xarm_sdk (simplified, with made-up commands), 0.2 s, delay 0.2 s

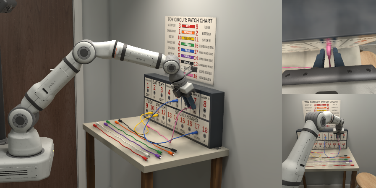R 804 -50 173, 47 17 -87, 35 -94 0, 22. Base. Camera 327 -1771 592, 14 97 -20, 99 -14 1
arm.set_servo_cartesian([803.9, -50.2, 173.4, 179.9, -29.9, 20.5])
arm.set_gripper_position(167)
base.move(0.0, 0.0, 0.0)

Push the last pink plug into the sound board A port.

arm.set_servo_cartesian([768.9, -30.4, 205.3, 180.2, -29.5, 29.8])
arm.set_gripper_position(237)
base.move(0.1, 0.0, 0.0)
